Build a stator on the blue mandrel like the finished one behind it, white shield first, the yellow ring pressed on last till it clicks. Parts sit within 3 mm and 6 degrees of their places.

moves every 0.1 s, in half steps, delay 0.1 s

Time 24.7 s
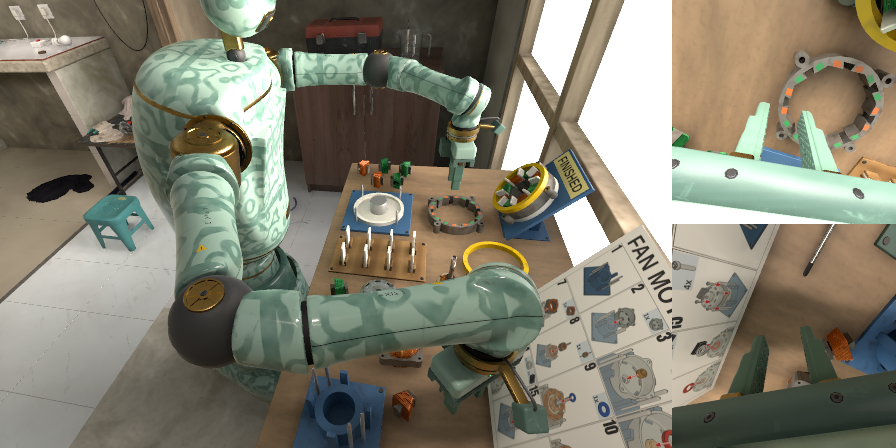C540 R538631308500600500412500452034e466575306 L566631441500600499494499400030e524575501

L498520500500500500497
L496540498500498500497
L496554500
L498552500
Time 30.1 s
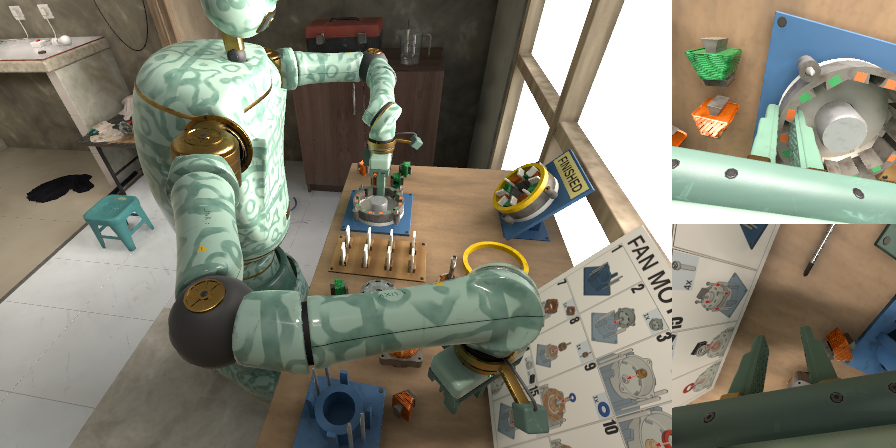C540 R538631308500600500412500452034e466575306 L521641450499600498480498402013e521580524

hold
L500494500
hold
hold
hold
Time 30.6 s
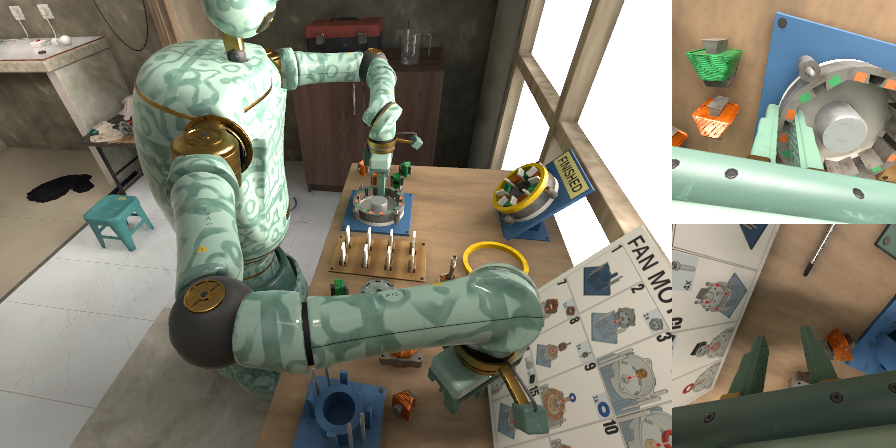C540 R538631308500600500412500452034e466575306 L521641450499600498480498402013e521580524

L498500500500500500511
hold
R500498500 L498498500
R500480502 L498484500
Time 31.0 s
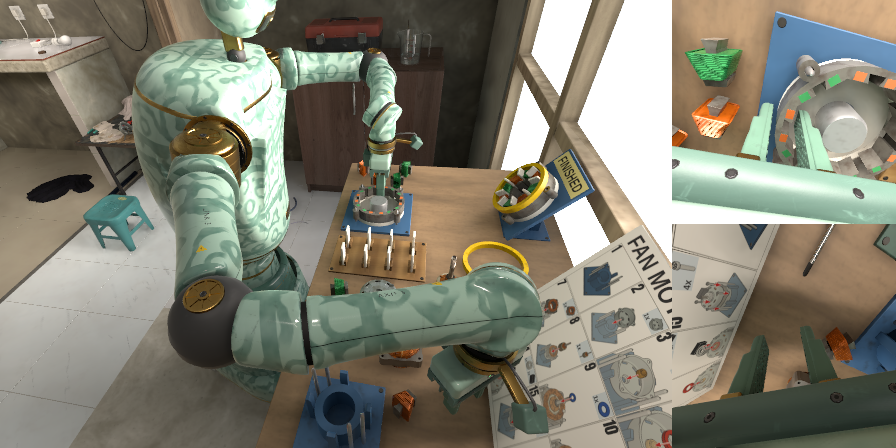C540 R538631308500600500412500452034e466575306 L521641450499600499480499402024e521580523

R500458506500502500500 L498468500
R510442525500508500500 L495446508500492500500
R523436548500516500500 L491430521500480500510
R542454579500524500500 L487444541500460500500
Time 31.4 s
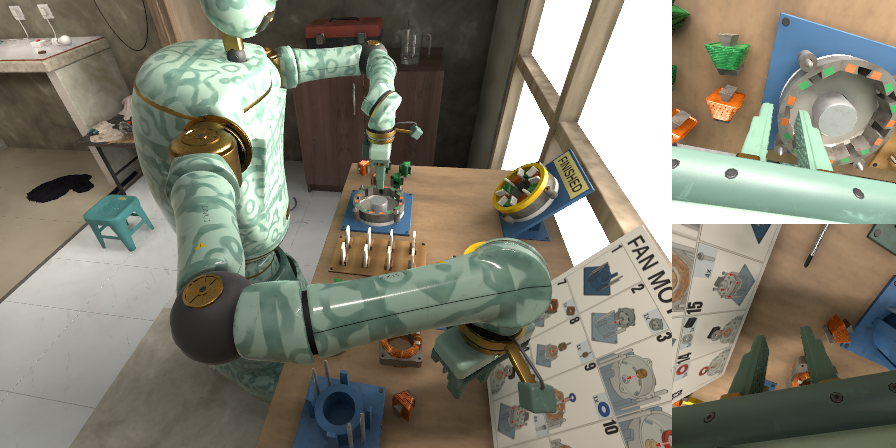C540 R539622311500600500410500456034e467573306 L521632451499600498484498401024e521575524

R553480603498532500500 L482472563500440500500
R560496616498538500500 L479492576500430502500
R560498618500538500500 L478498580502426502500
R564498614502538500500 L475500578502426502500
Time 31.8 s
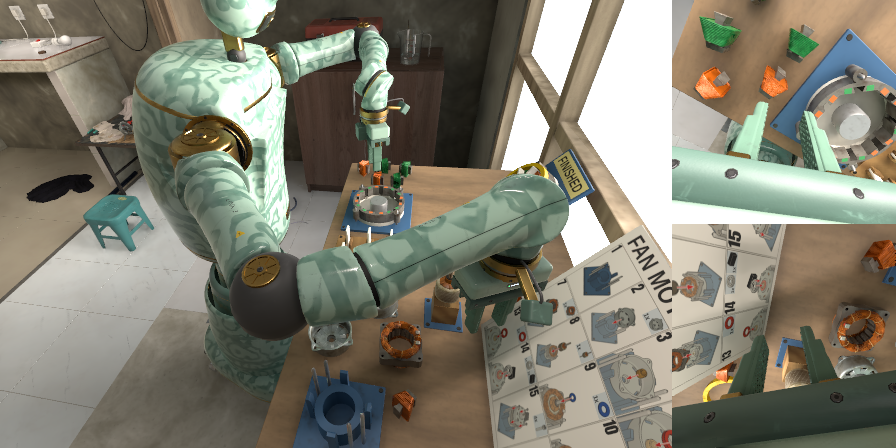C540 R551618333500600499402500479034e480573312 L517627465499600498527498404034e516566536

R572498609502538500500 L475498576502426500500
R583504594500536498500 L479502570502434500500
R590512578500532498500 L482510561502444500500
R574534551500524498500 L487518541502462500500
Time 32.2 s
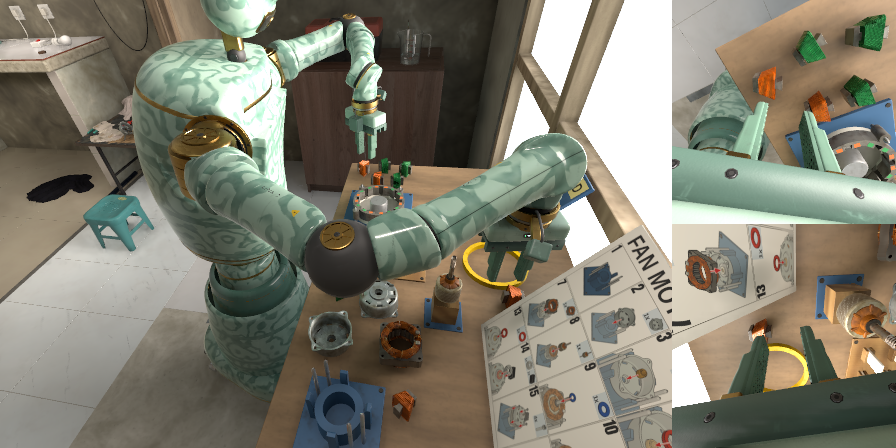C540 R567619354500600500400500505034e499575326 L513627480500600499570499429034e507562550

R546554527500516498500 L492522523500478502500
R521556507 L497516508500490502500
R508544499 L498506504
R502524500
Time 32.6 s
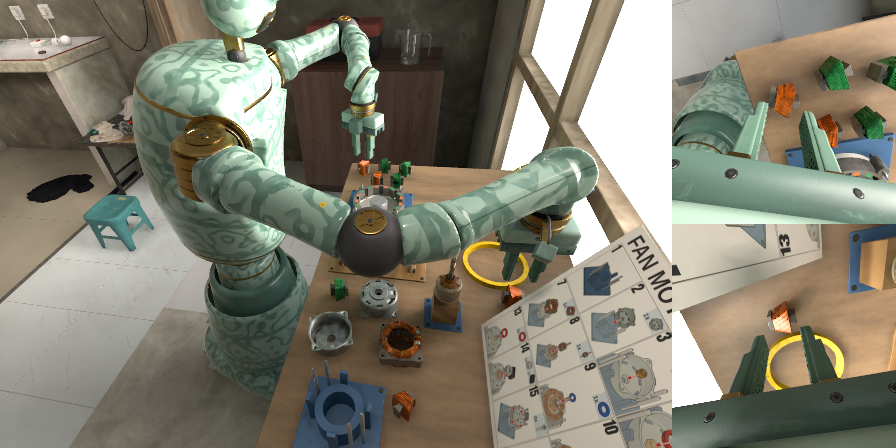C540 R576629360500600500401500515034e508579337 L512631484499600499580500440034e502564556

R500508498500500500500
hold
hold
L498516498500500498492
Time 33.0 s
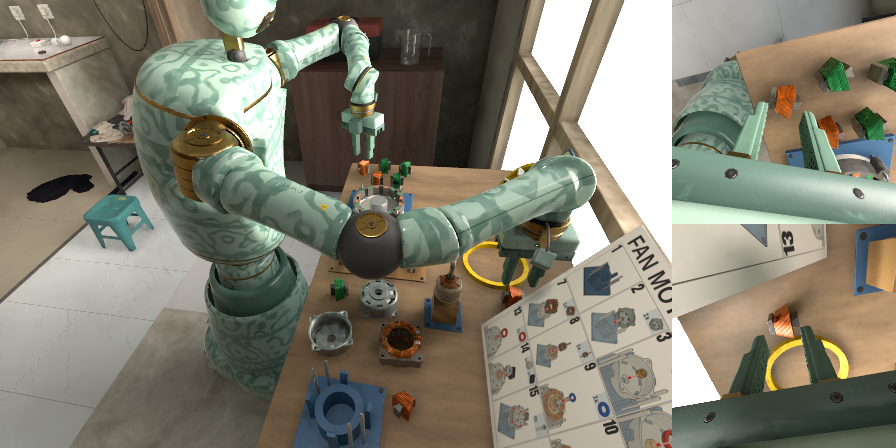C540 R576631360500600500401500515034e508581338 L512631485499600499580500440034e502564556

L498534496
L498536498
L500528500
L498514500
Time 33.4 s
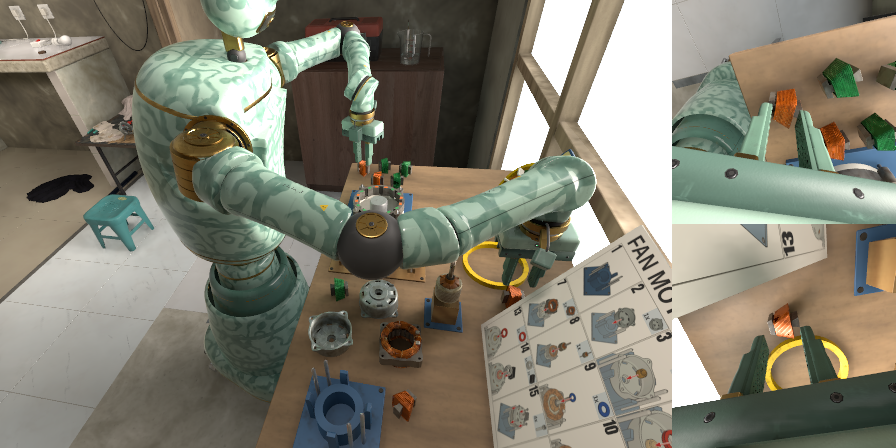C540 R576631359500600500401500515034e508581338 L512637484500600499580500440026e503568555

L498504500500500500474
L498502500
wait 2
L500498500
L500480500
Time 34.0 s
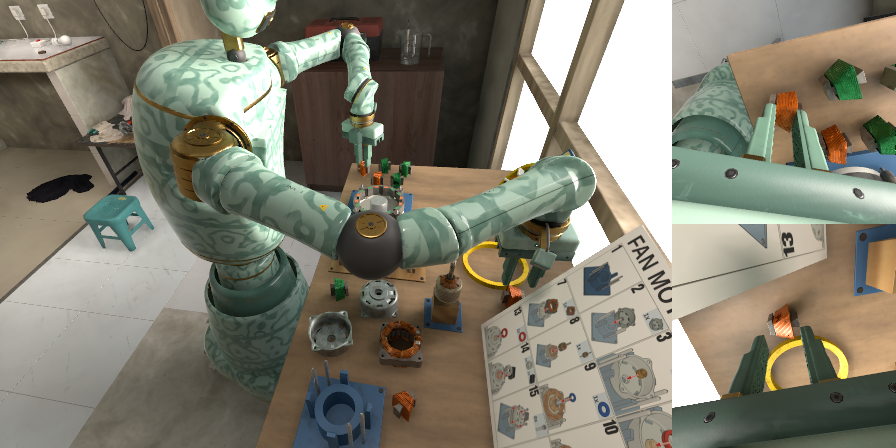C540 R576631359500600500401500515034e508581338 L511638484500600499580500440018e503569555

L500458500
R498498500 L500438496500498500500
L503428484500496500500
L515438451500488500500
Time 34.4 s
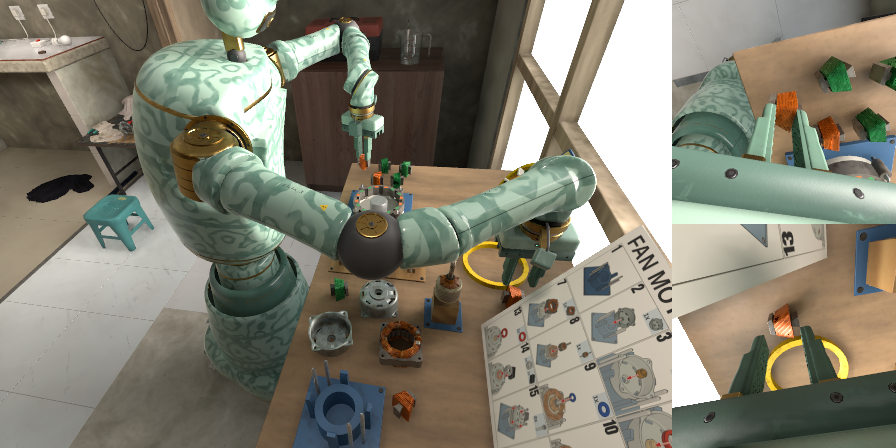C540 R576631359500600500401500515034e508581338 L512631484500600499580499441018e503564555

L528456416500480500500
L536478391500474500500
L542492379500470500500
L543498375498468500500
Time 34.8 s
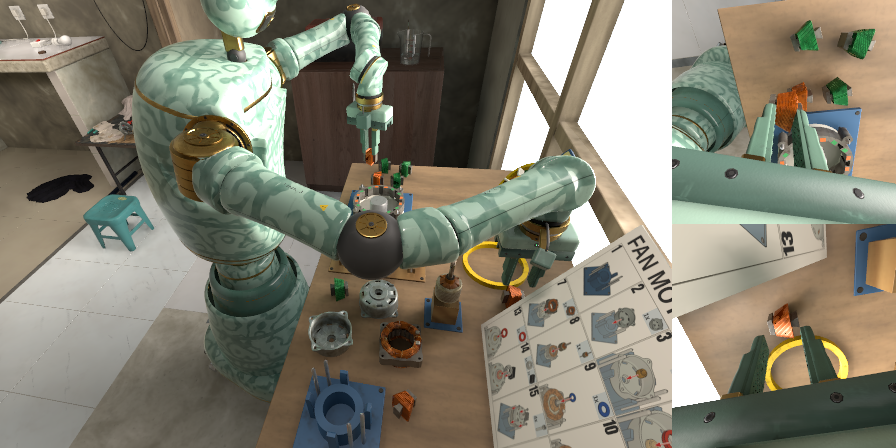C540 R576631359500600500401500515034e508581338 L517621468500600500587500451018e512554540

L541500377498468498500
L536502387498472498500
L531506406498478498500
L522512438498484498500
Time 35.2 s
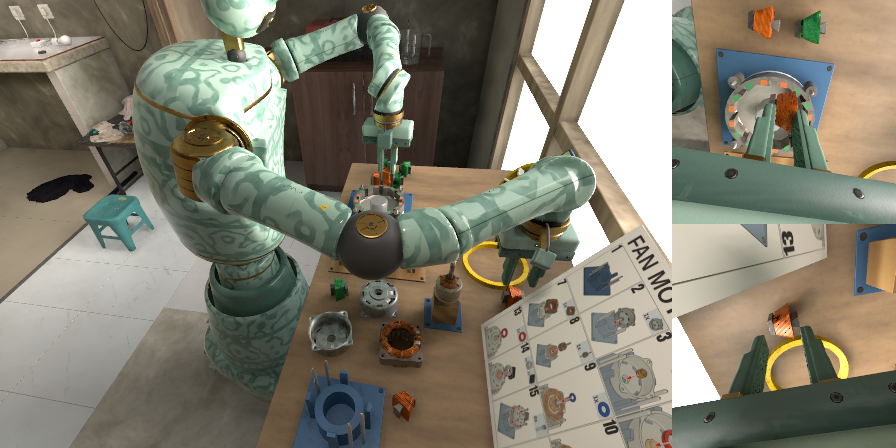C540 R576631359500600500401500515034e508581338 L525621443499600500596501472018e521552514

L512516467498490498500
L505512488
hold
hold
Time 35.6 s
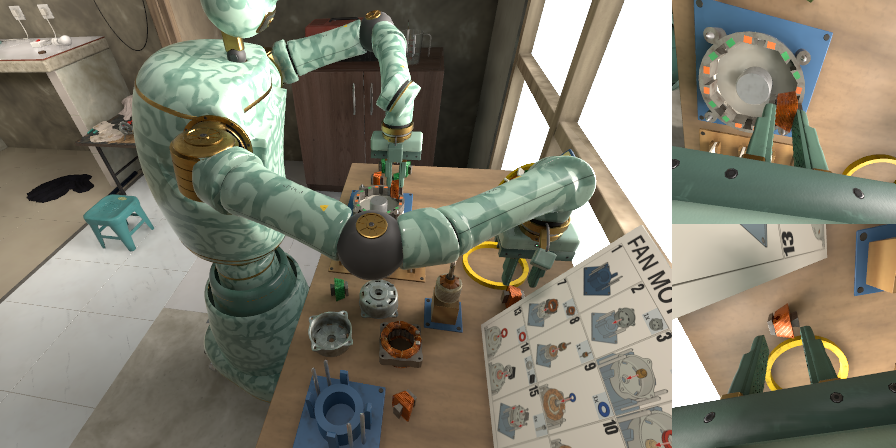C540 R576631359500600500401500515034e508581338 L528624434500600499598500480018e523554505

hold
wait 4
L498498502500500502500
hold
L498500500
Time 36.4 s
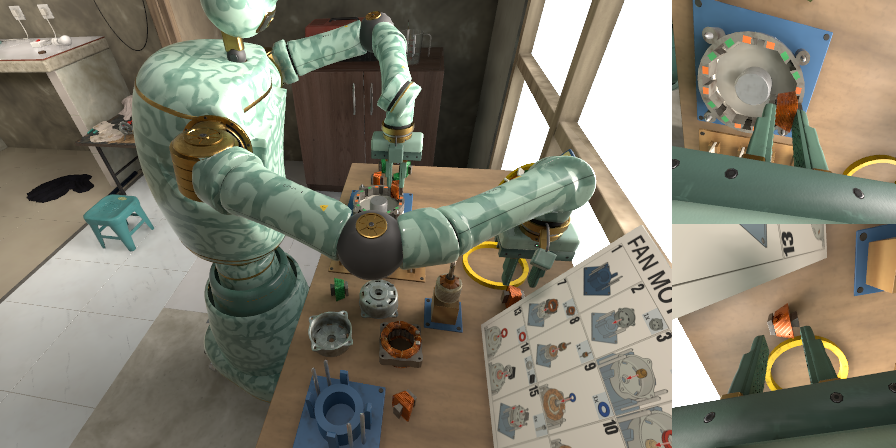C540 R576631359500600500401500515034e508581338 L528624434499600499598501480018e523554505

L498504500
L498508500
L498510500
L498510500
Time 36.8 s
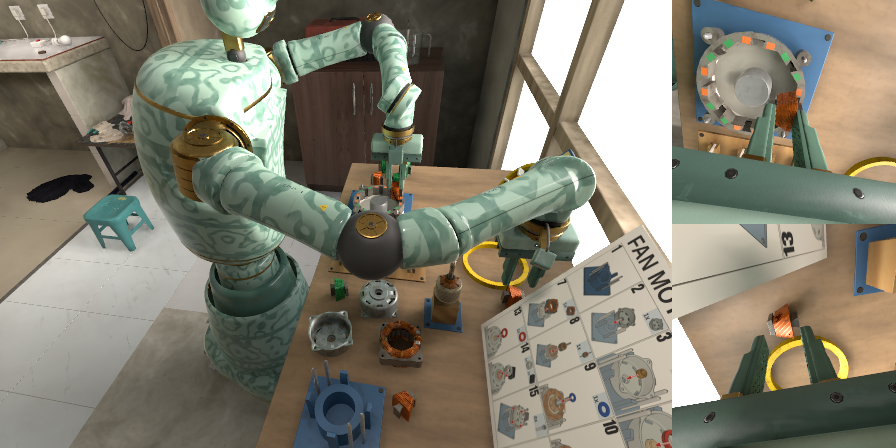C540 R576631359500600500401500515034e508581338 L528626434499600499598501480018e523555505

L498510500
L498510500
L500510500
L498510500
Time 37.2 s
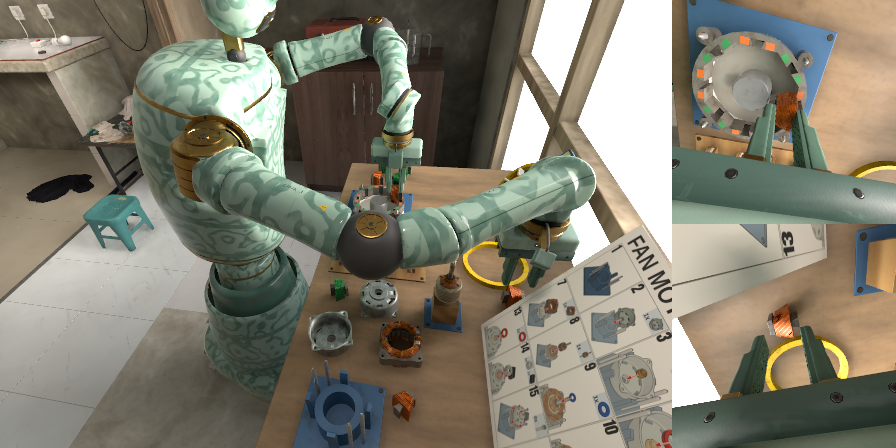C540 R576631359500600500401500515034e508581338 L528628434499600499598501480018e523557505

L498510500
L498510500
L500510500
L500510500
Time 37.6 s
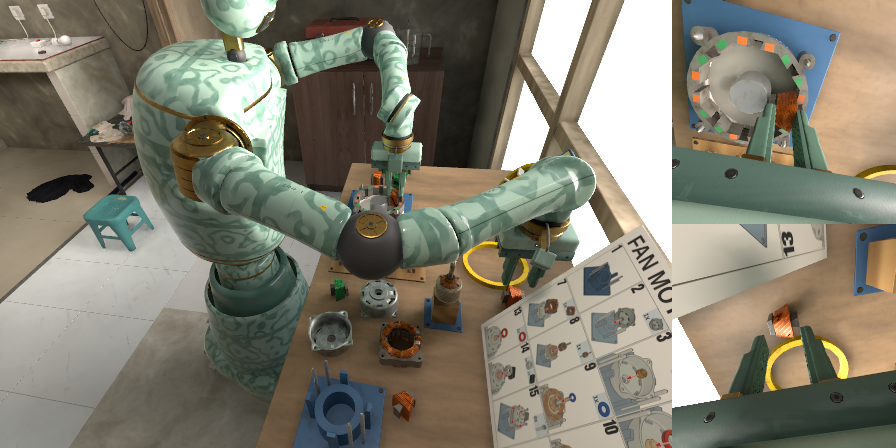C540 R576631359500600500401500515034e508581338 L528631434499600499598501480018e523558505

L498510500
L498510500
L498510500
L498508500
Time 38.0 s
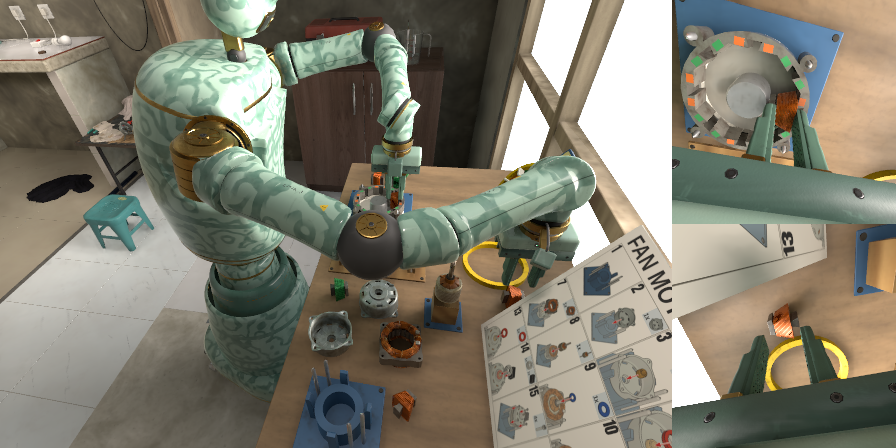C540 R576631359500600500401500515034e508581338 L528633434499600499598501480018e524560505

L498508500
L498510500
L500508500
hold
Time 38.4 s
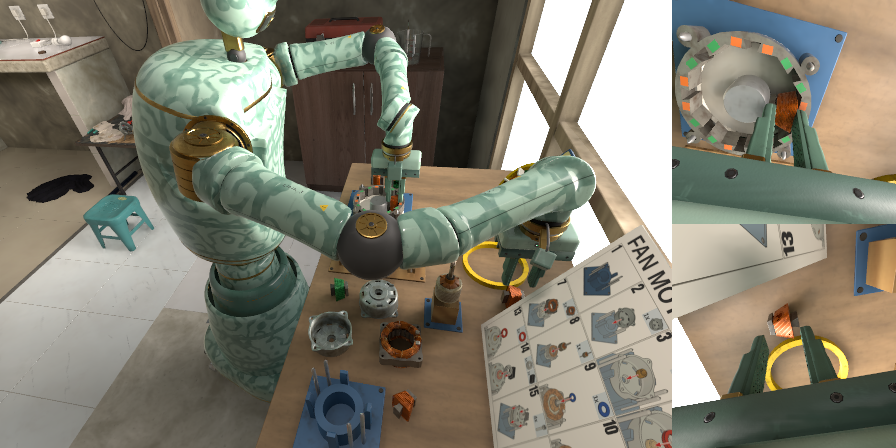C540 R576631359500600500401500515034e508581338 L528635434499600499598501480018e524562504

hold
L498502502500500500510
L498502502500500500506
R500502500500500500492 L502498502
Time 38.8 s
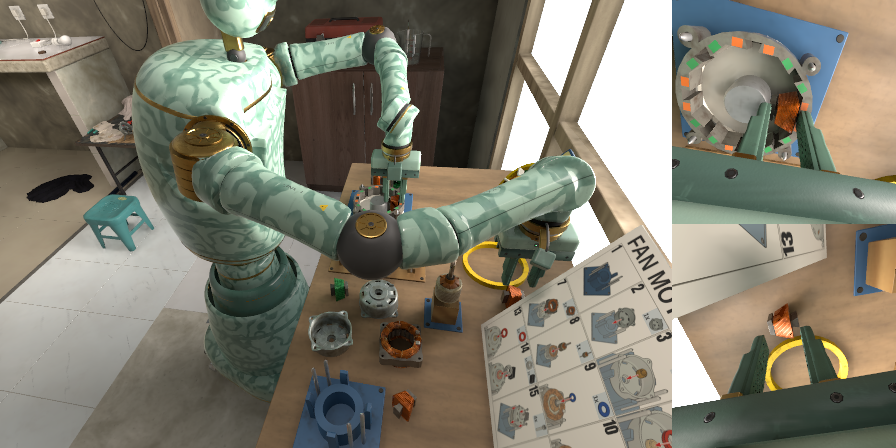C540 R576631359500600500401500515034e508581338 L528636434499600500598501480028e524562504

R500516498 L500482500
R498530498 L499464508
R498532498 L497456536500494500500
R500526500 L497460572500488500510
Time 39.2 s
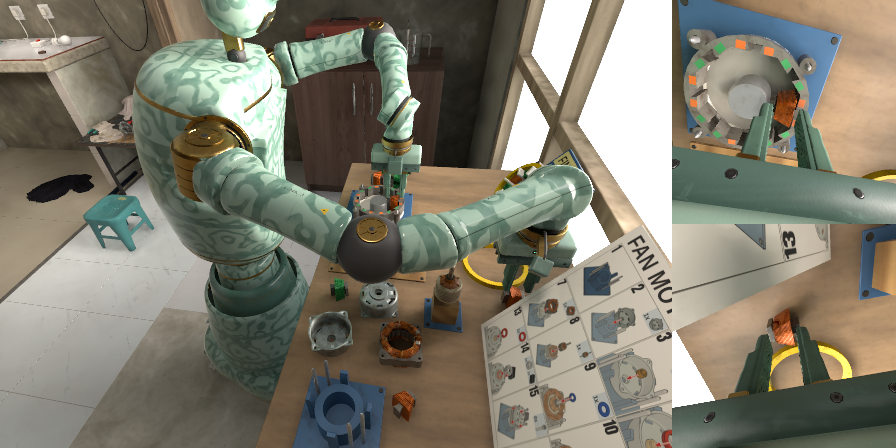C540 R576636359500600500401500515026e508583338 L528631435499600499598501480024e524559505

R500514502 L495476607500482500500
R498504502500502498474 L495490631500480500500
R498500500 L494498639500478500500
L494500639502478500500
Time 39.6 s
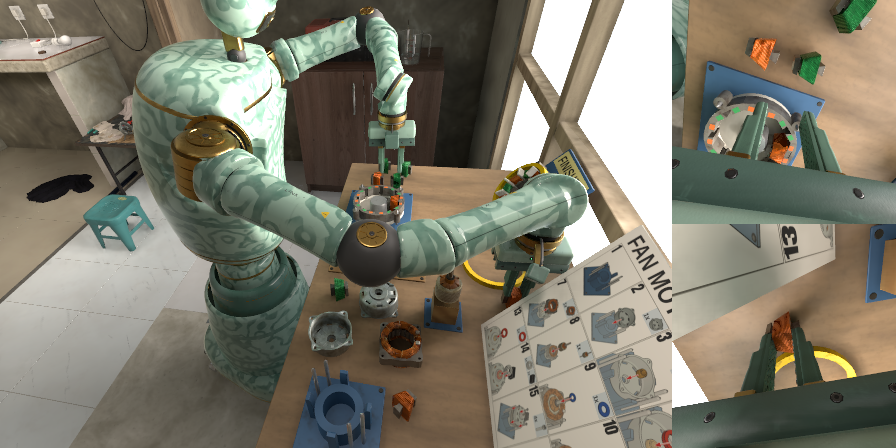C540 R576639359501600500401501516018e507585338 L528627458500600499600500493034e519555525

L495506623502480500500
L495512605502484502500
L497518570502488502500
R498496498 L499522540
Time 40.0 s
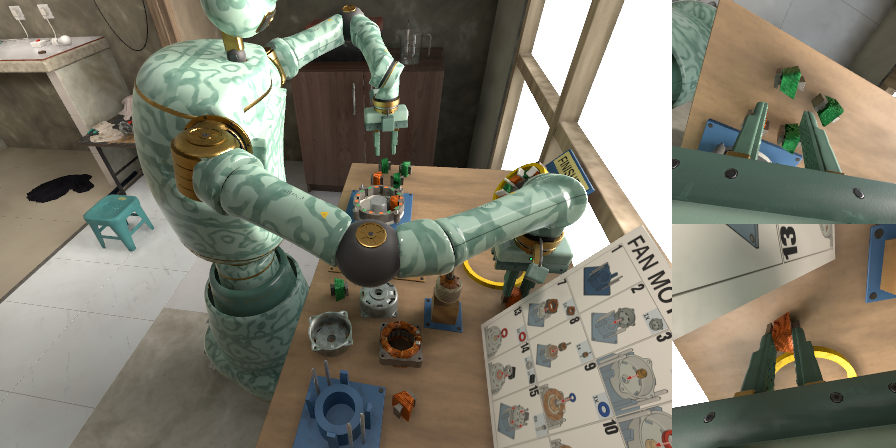C540 R576639359501600500401501516018e507585338 L527628482500600499600500506034e507556549

R498478498 L499516514502498500500
R498458500
R496438504500498500500
R491430511500494500500
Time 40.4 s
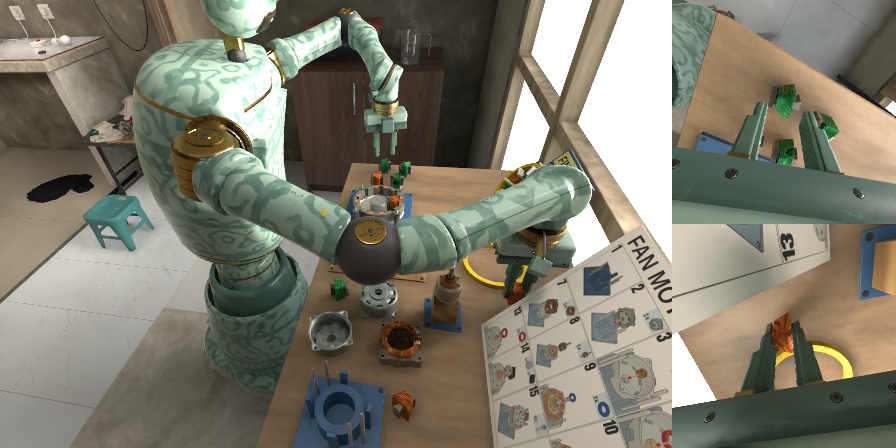C540 R576633359501600500401501516018e507583337 L527631485500600499600500508034e504559553

R470436532498478500500
R446452558498460500500
R427474579500448502500
R418492592500442502500
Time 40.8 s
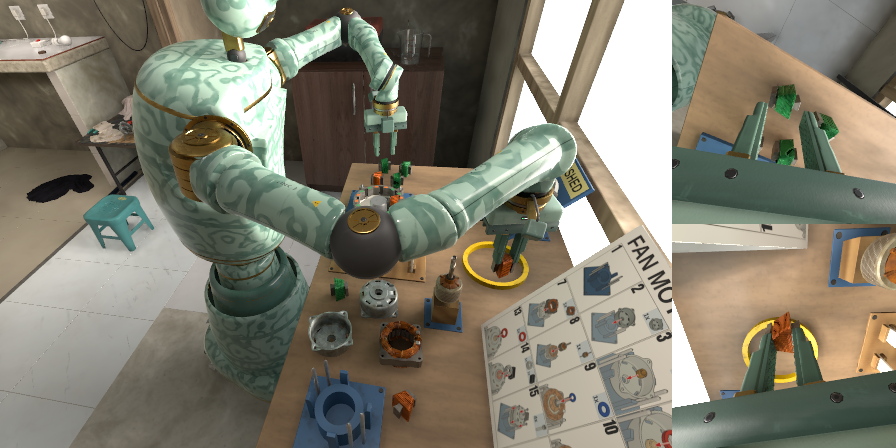C540 R569622368501600499400501496018e506576334 L527631485500600500600500508034e504559552

R415500596500438502500
R413500596502436502500
R411500596502436502500
R413500596500438502500
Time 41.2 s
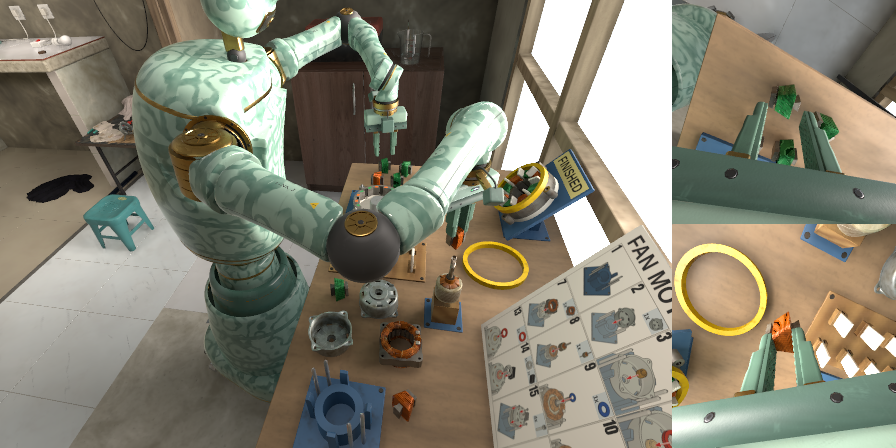C540 R551621388501600500412501453018e505576333 L527631485500600500600500508034e504559552

R413500596500438502500
R413500598500436500500
R413500598502436500500
R416500594502438502500
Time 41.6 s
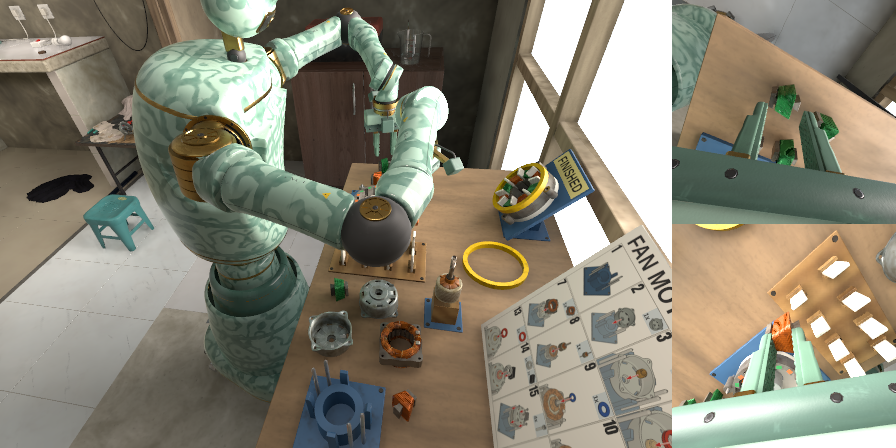C540 R533621408501600499441500419018e509577340 L527631485500600500600500508034e505559552

R424502584500446502500
R437504571500454500500
R457510549502468500500
R476516526502482502500
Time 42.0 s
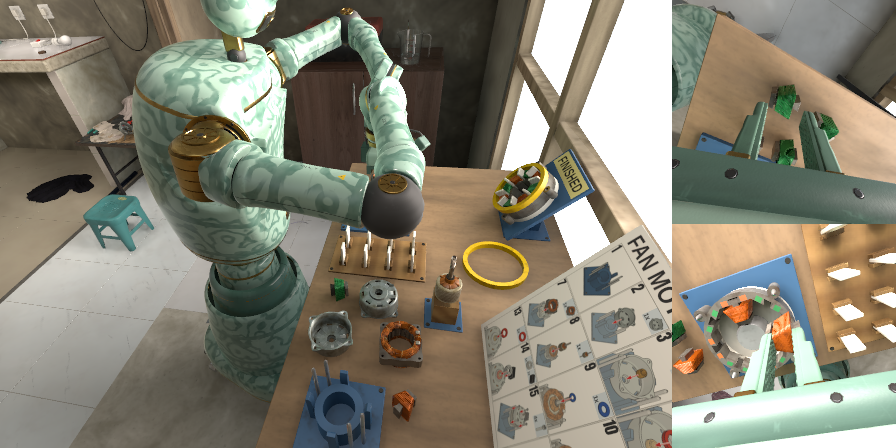C540 R519622424501600500475500403018e516576352 L527631485500600500600500508034e505559552

R491512511
hold
hold
R498498500
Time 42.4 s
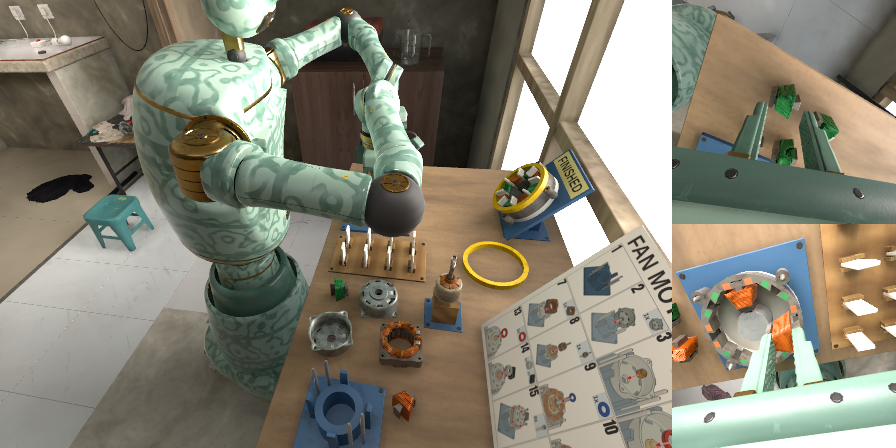C540 R517624427500600500480500402018e517578355 L527631485500600500600500508034e504559552

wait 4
R500498500500500498500
R500500500
hold
R498504500
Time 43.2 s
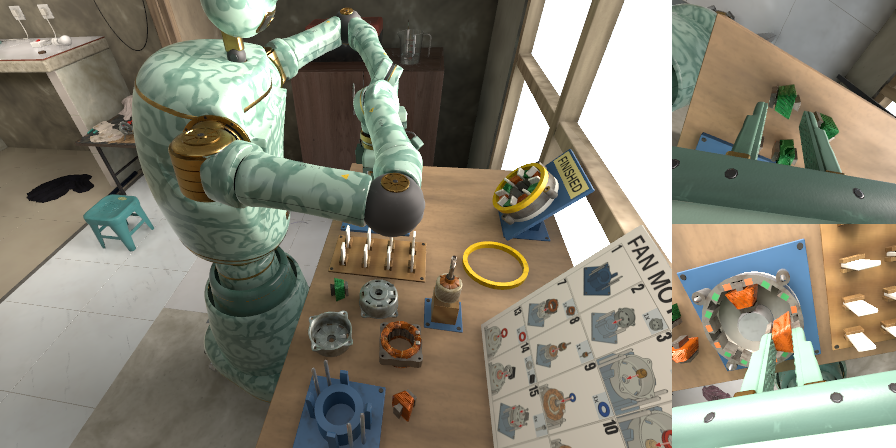C540 R517625427501600500479501402018e517578355 L527631485500600500600500508034e504559552

R498508500
R498510500
R500510500
R500510498
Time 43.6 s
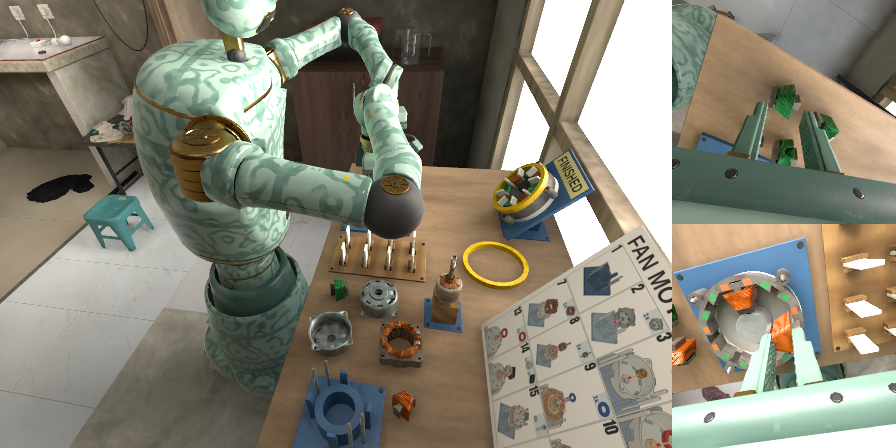C540 R517627427500600500479500402018e517579355 L527631485500600500600500508034e504559552

R500510498
R498510500
R498510502
R498510500
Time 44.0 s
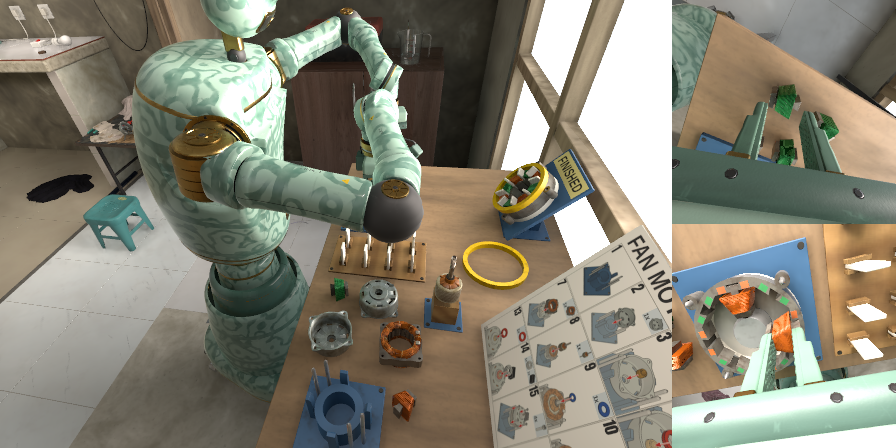C540 R517629427501600500479501402018e516581355 L527631485500600500600500508034e504559552

R498510500
R500510500
R500510500
R500510500
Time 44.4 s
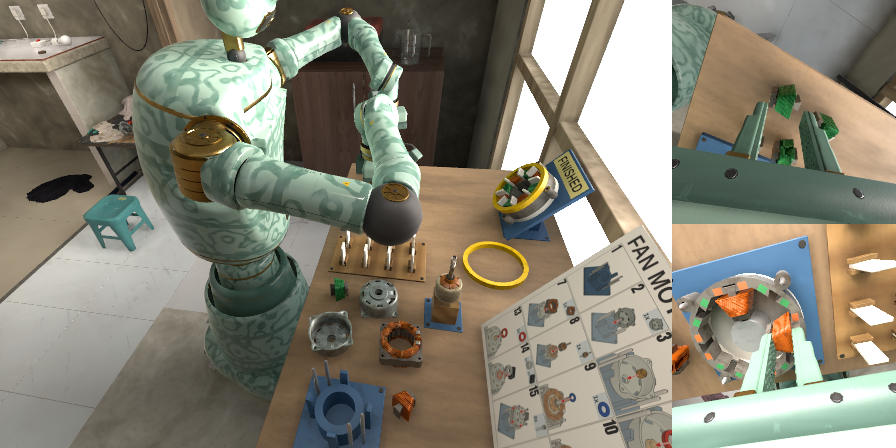C540 R517632427500600500479500402018e516582355 L527631485500600500600500508034e504559552

R498510500
R498510500
R498510500
R500508500
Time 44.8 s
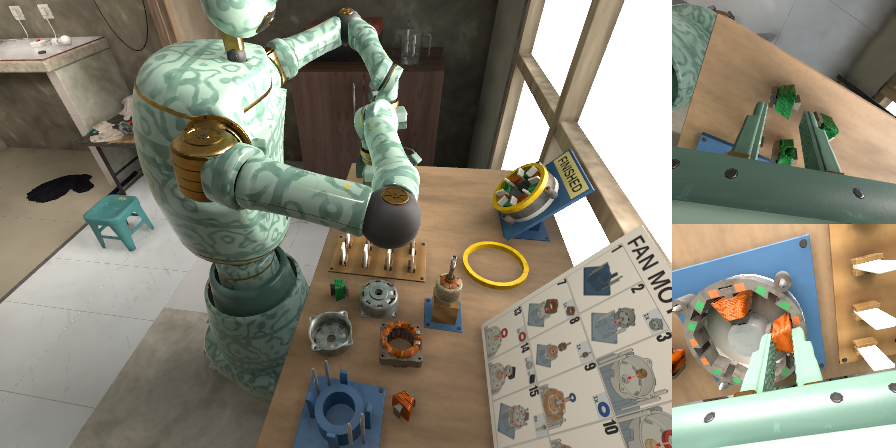C540 R517634427501600500480500402018e516584355 L527631485500600500600500508034e504559552

R500508500
R500508500
hold
hold
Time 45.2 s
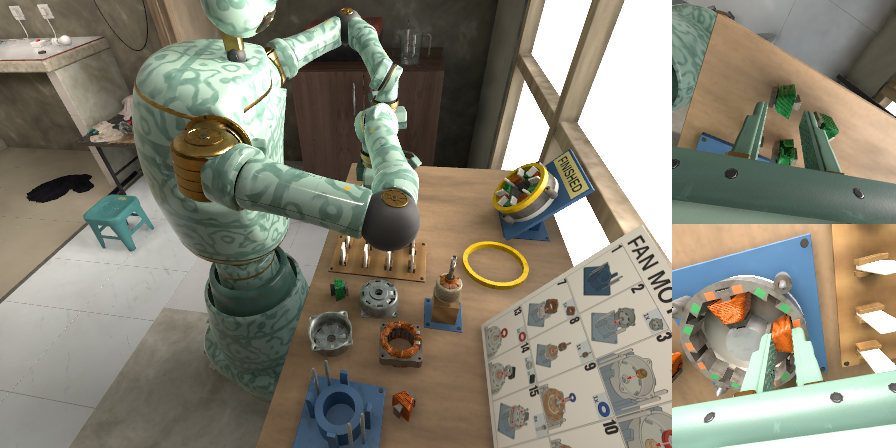C540 R517636427500600500479500402018e516585355 L527631485500600500600500508034e504559552

R500498500
hold
hold
hold
R498500500500500500510
R498500500500500500506
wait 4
R500496500 L498502500500500500492
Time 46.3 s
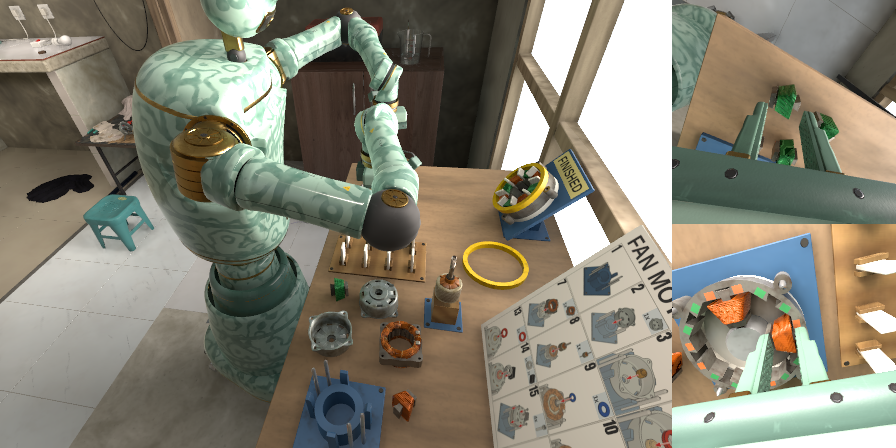C540 R517636427500600500479500402024e516585355 L527631485500600500600500508034e504559552

R500482498 L498518500500502500500
R499466492 L500532500500504500500
R500458466500506500500 L500534500
R500460436500510500510 L498526500
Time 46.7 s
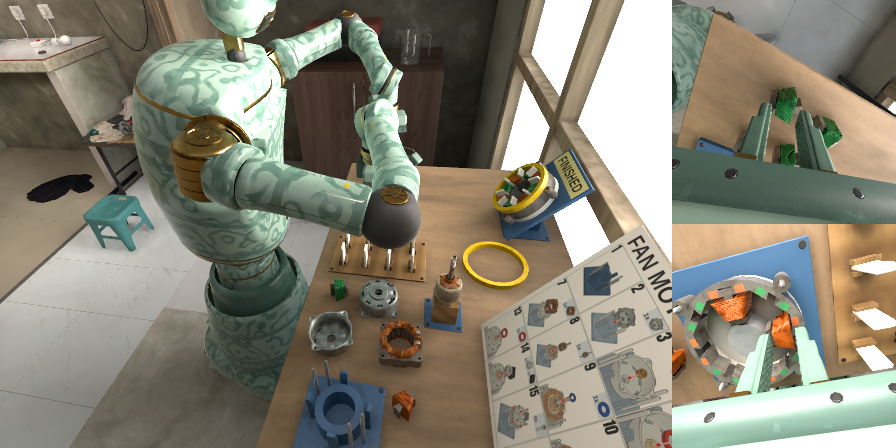C540 R517633426500600500479500402024e516583354 L527635485500600500600501506026e505561552

R501476402500516500500 L498512498
R500492380500520500500 L500502498500500498474
R501498372500522500500
R501500370498520500500
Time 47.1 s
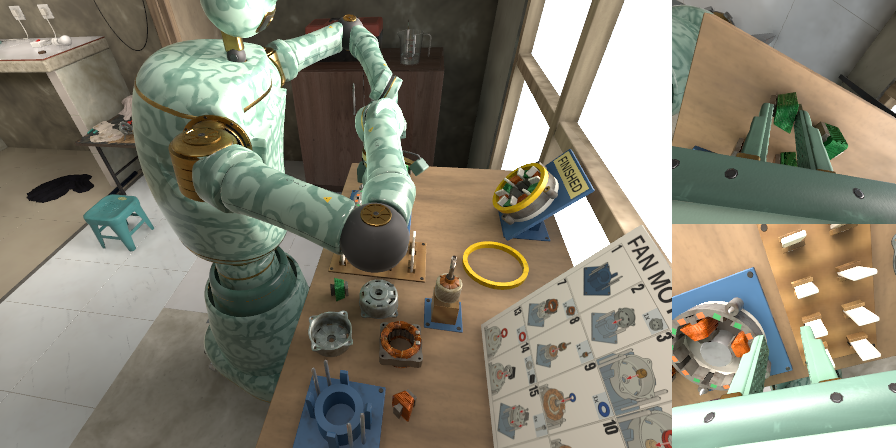C540 R517627407501600501469501405034e507579336 L527638485500600500600500506018e506563552

R501500370498520500500
R501500368498522502500
R501500370500522502500
R503500369500522500500 L500496500
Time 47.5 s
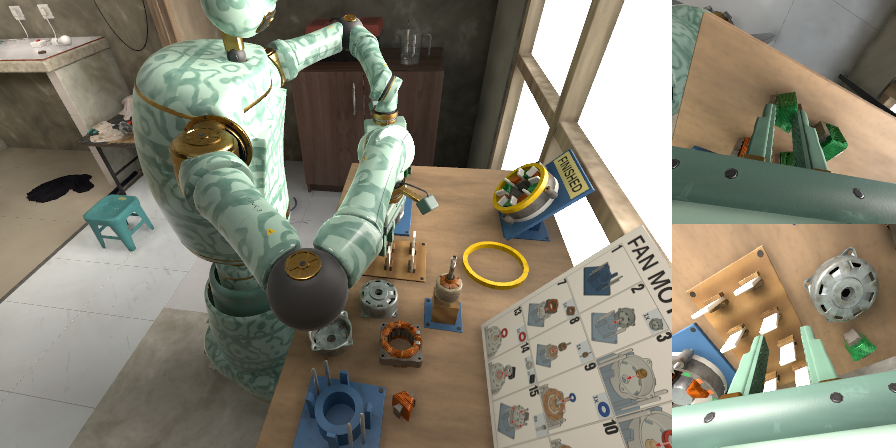C540 R518627380501600500455501411034e486577315 L527638485500600500600500506018e506563552

R501500370498520500500 L498478500
R501500368498520500500 L498456500
R501500370498522500500 L500438496
R501500370498522500500 L499432484500496500500
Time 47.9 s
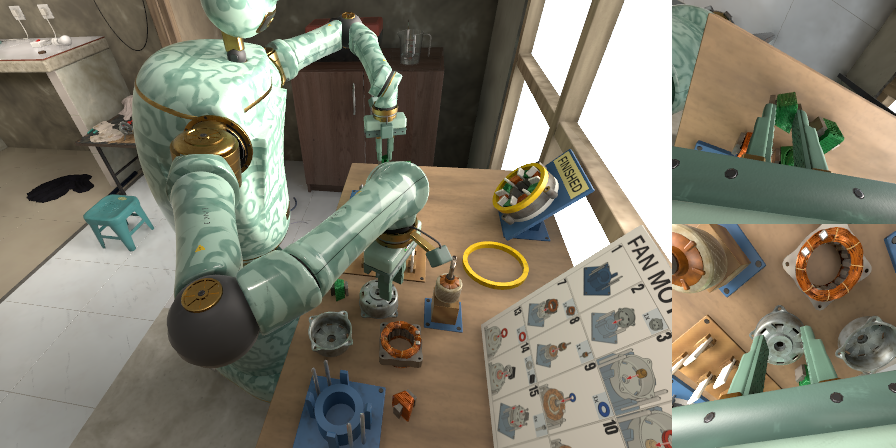C540 R518627352500600500442501419034e463574305 L527634485500600499600500506018e505561553

R503500367498522500500 L498440450500482502500
R501500374500520500500 L500456414500470502500
R502506386500518500500 L500476388500462500500
R502514408498514498500 L499492376500458498500
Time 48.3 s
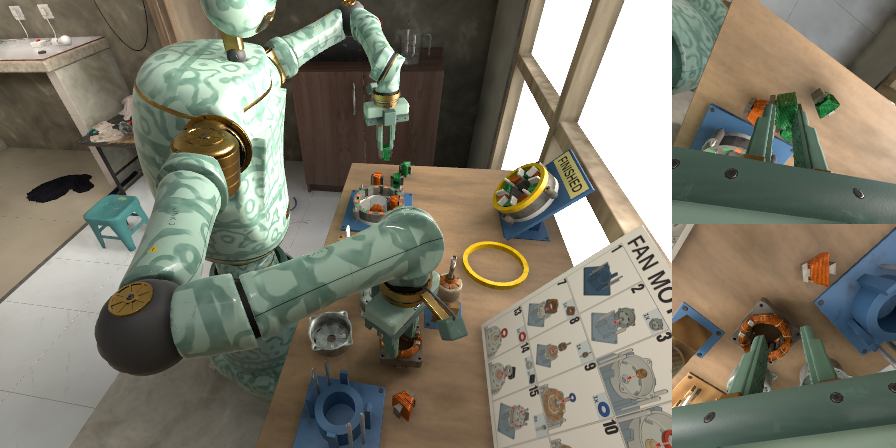C540 R518627325500600500430500429034e449572303 L527622476499600500598501518018e509551544

R502520442498510498500 L497500374498458500500
R500522470 L498504382498460500500
L498516408498468498500
R500504498 L498526438498478498500
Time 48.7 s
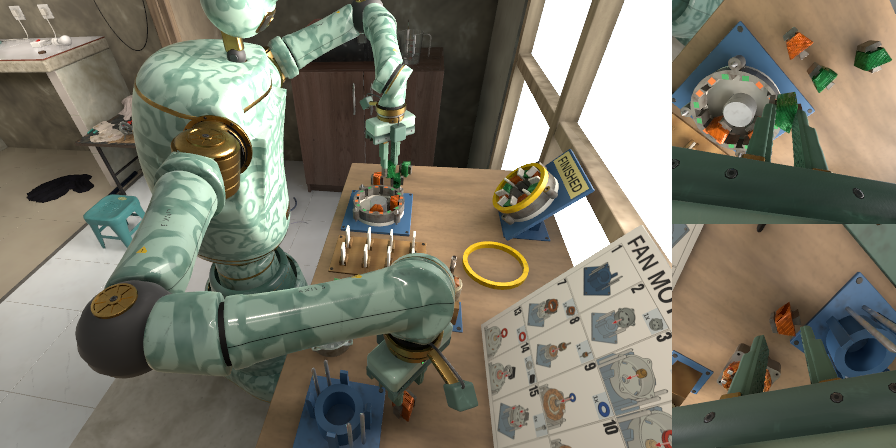C540 R518631311501600500424500434034e446571302 L527621450499600500589501546018e518545519

L500532470
L501530490498496500500
L500516500
L498504502
